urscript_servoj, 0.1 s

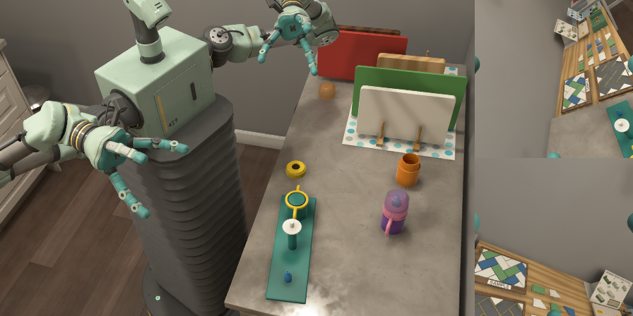R joints 17 102 29 134 -124 62 -59, 439 -344 597, 98 16 -14, 18 -98 12, 142, tips 0 -82 147, 71 41 147, -71 41 147. L joints 63 62 -3 142 -105 77 -90, 370 174 535, 61 -77 -16, -79 -59 -14, 142, tips 0 82 147, 71 -41 147, -71 -41 147. Torso joints 489. Base. Camera 1004 -683 1259, -50 49 -71, 76 65 -9
servoj([0.2954, 1.7808, 0.5061, 2.3308, -2.1608, 1.0760, -1.0378]) # right
rq_move(0) # right
set_thumb([0.000, -0.082, 0.147]) # right
set_index([0.071, 0.041, 0.147]) # right
set_middle([-0.071, 0.041, 0.147]) # right
servoj([1.0981, 1.0802, -0.0518, 2.4739, -1.8378, 1.3409, -1.5657]) # left
rq_move(0) # left
set_thumb([0.000, 0.082, 0.147]) # left
set_index([0.071, -0.041, 0.147]) # left
set_middle([-0.071, -0.041, 0.147]) # left
set_torso([0.489])
set_base([0.000, 0.000, 0.0000])

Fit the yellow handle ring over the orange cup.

servoj([0.2952, 1.7840, 0.5074, 2.3317, -2.1611, 1.0766, -1.0347]) # right
servoj([1.0959, 1.0820, -0.0478, 2.4741, -1.8355, 1.3405, -1.5663]) # left
set_base([0.005, 0.001, -0.0461])
